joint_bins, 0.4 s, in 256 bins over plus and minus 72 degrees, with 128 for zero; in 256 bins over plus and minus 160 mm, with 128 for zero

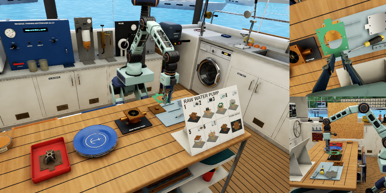R joints 3 32 0 84 1 64 -4, 579 -29 141, 0 1 -100, 0 100 1, 23. Torso joints 237. Base. Camera 1389 -648 745, -75 43 -50, 47 88 5

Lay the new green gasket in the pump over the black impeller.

144 136 126 114 130 134 109 0 128 128 128 128
